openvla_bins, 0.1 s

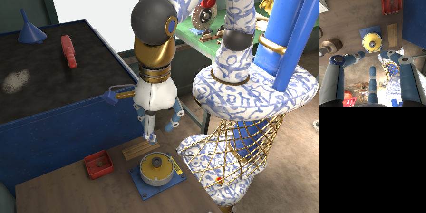R -9 54 529, 0 76 65, 24 -63 74, 44, tips 0 -30 146, 26 15 146, -25 15 146. Camera 1366, 0 -77 -64

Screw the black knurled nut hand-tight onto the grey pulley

done
